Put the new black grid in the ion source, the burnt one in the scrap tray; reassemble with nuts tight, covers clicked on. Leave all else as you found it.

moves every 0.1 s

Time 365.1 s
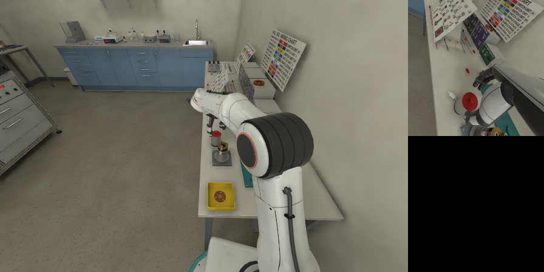C543 R516644416500600500573500569079t522517677i533617678m509618678r486557594l470556584e526548295

R500505498t500504500i500495500m500495500
R500510498
R500516498t500504500i500495500m500495500
R500519498t500504500i500495500m500495500
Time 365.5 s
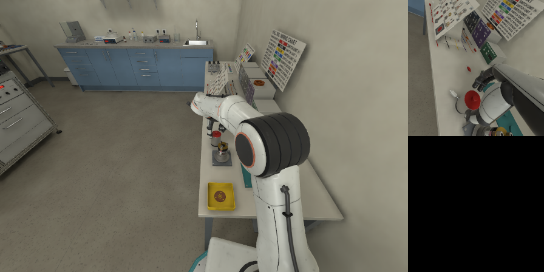C543 R516650416500600500573500569069t522521677i533610678m509611678r486557594l470556585e526549296

R500519497t499504500i500495500m500495500
R500514498t499504500i500495500m500495500
R500506498t500504500i500496500m500495500
Rt500504500i500496500m500495500
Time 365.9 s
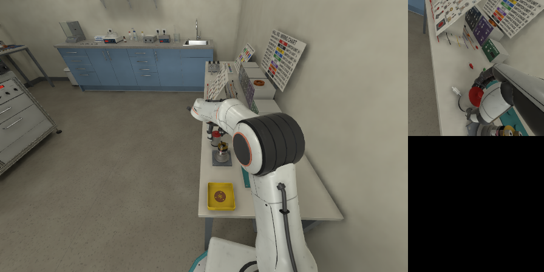C543 R515655415500600500573500569058t521526677i533605678m509605678r486557594l470556585e525550298

Rt500504500i500496500m500495500
R501499499t500505500i500501500m500500499
Rt500505499i500498500m500498499r500500499
Rt501515497i499494499m500494498r500500496l500500497
Rt502523495i499488498m500488497l501500496
Rt502524495i499488498m499488497r500500496l501501496
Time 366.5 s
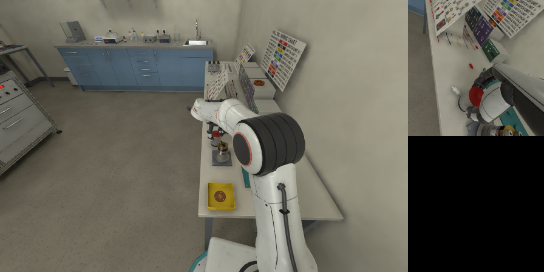C543 R515655415500600500573500569053t521529676i534603678m509603677r486557590l470556581e525550298

Rt502525495i499486498m499487497r500500496l501501496
Rr500500496
R501497499m500488497r499500496l500501497
R501492499i498488497r499501496l500501497
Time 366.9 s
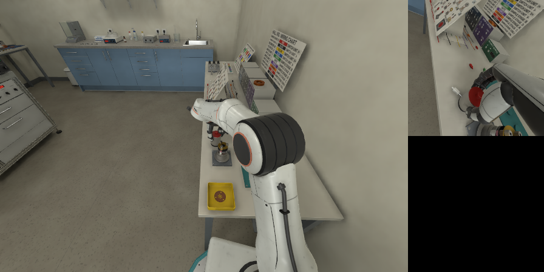C543 R516655415501600500573500569052t521529677i534602678m508602678r486557586l470557577e525550298

R501485498500502501500
R501475496500507501500r500501496l500501497
R501466494500512500500
R501458494500516500500r500501497l500501497
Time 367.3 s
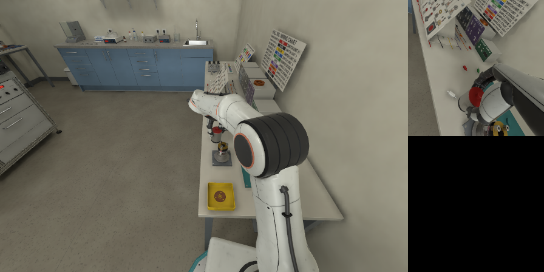C543 R516644414500600500581500559052t521529677i533602678m509602678r486558582l469559574e525549296

R502453491500519500500
R503455485499520500500r500502498
R505461478499522500500
R508471468499523500500
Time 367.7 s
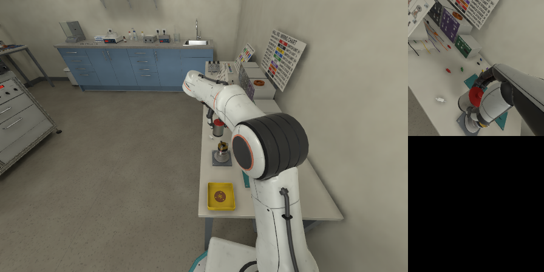C543 R517626407500600501595500530052t521529677i533602678m509602678r486560580l469559572e524549295

R509482460499522500500r499502499
R509491457498519500500
R509497459498517500500
R508499467498513499500
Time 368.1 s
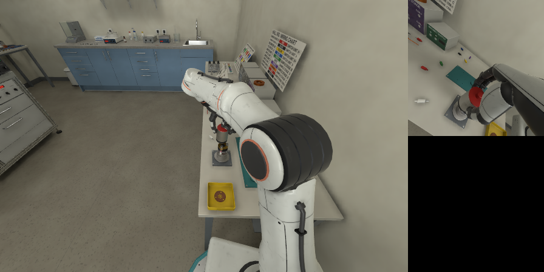C543 R521623390499600502600501503052t521529677i533602678m509602678r485561579l469559572e526544288

R506499477498509499500
R503499488
hold
hold
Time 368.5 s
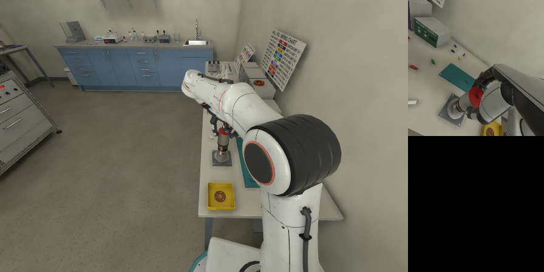C543 R522623386500600500600500498052t521529677i533602678m509602678r485561579l469559572e527543285

hold
hold
hold
R502498498
hold
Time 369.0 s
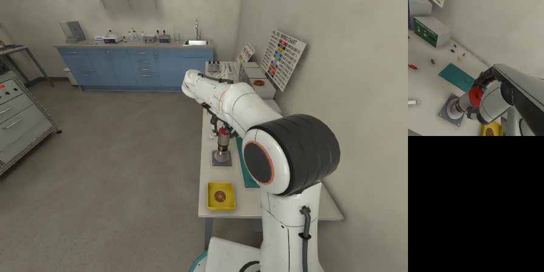C543 R522623386500600500600500498052t521529677i533602678m509602678r485561579l469559572e527543286

hold
hold
R500498498500501500500
R500498498499501500500
R501499499
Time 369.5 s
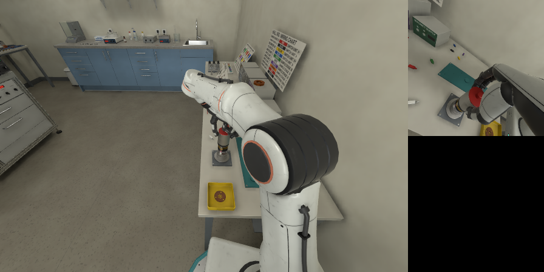C543 R522623385500600499600500497052t521529677i533602678m509602678r485561579l469559572e526543286

R501501499
R501501499
R501501498
R501501498
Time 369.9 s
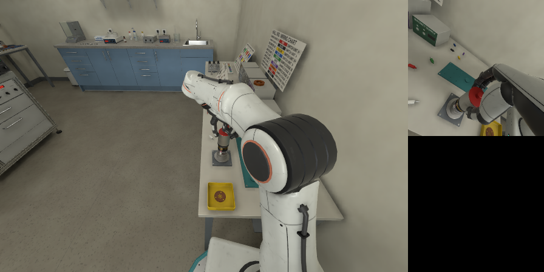C543 R522624385500600499600499497052t521529677i533602678m509602678r485561579l469559572e526543287

R501502499
R500503499
R500503499t501525495
R501502499
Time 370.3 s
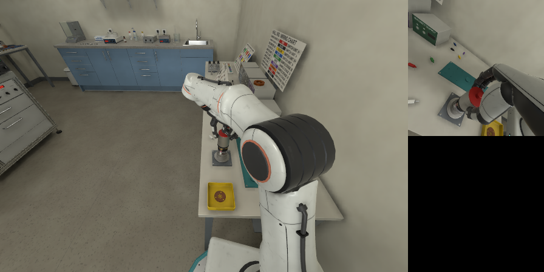C543 R522626385501600499600499497052t521529677i533602678m509602678r485561579l469559572e526544287

R501501499
R501501498
R501501498
R501501499
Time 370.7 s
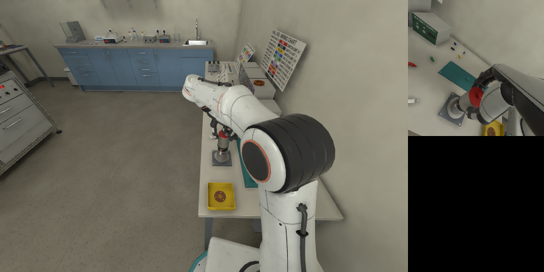C543 R522628385500600499600500497052t521529677i533602678m509602678r485561579l469559572e526544287

R501502499
R501504499
R501504499
R500504499
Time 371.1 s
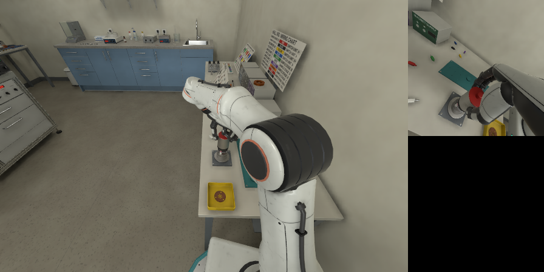C543 R522630385501600499600499497052t521529677i533602678m509602678r485561579l469559572e526544287

R500504498
R501504498
R501503499
R501503499
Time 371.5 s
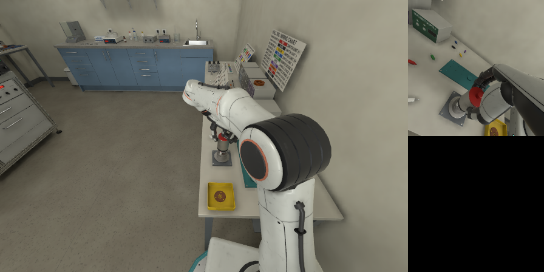C543 R522632385501600499600499497052t521529677i533602678m509602678r485561579l469559572e526544288

R501504499
R501504499
R501504499
R501504498
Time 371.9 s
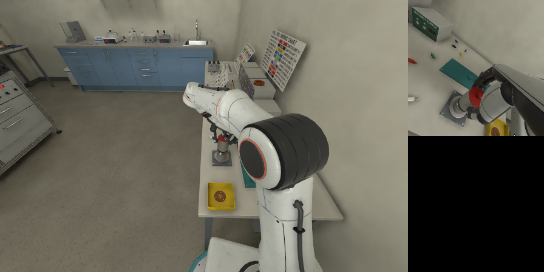C543 R522635386501600499600499497052t521529677i533602678m509602678r485561579l469559572e526545288

R501504498
R501506499
R500504499
R500503499
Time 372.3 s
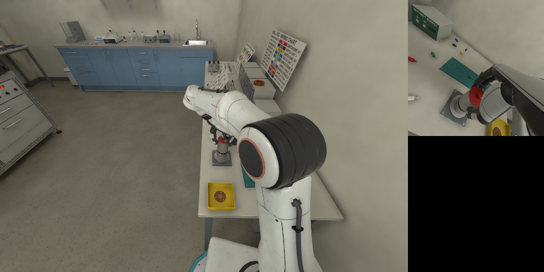C543 R522638385501600499600499497052t521529677i533602678m509602678r485561579l469559572e525545289

R500503499
R501504498
R501504498
R501503499
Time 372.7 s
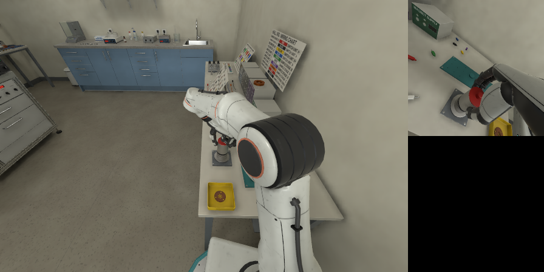C543 R522640385501600499600499497052t521529677i533602678m509602678r485561579l469559572e525545289

R500503499
R500503499
hold
hold
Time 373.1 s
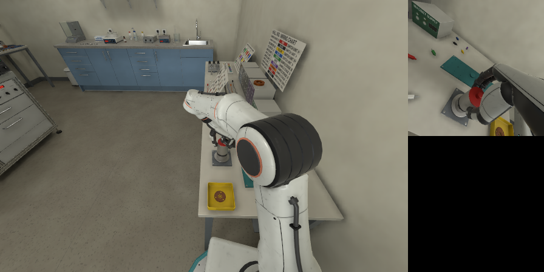C543 R522642385501600499600499497052t521529677i533602678m509602678r485561579l469559572e525546290

hold
R501498499
R501500499
R501501498
